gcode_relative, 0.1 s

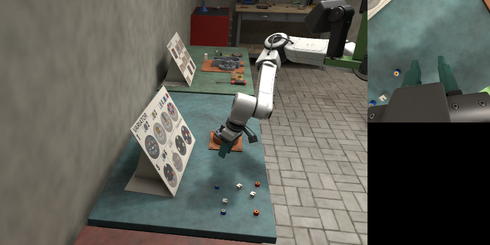R 758 180 101, 26 -4 -96, -12 -99 1, 32. Base. Camera 362 1235 799, 43 -78 -46, -87 -49 1

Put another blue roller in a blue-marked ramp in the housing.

G91 G1 X-6.1 Y23.8 Z-11.9 A-0.1 B-1.2 C0.0 S31.9
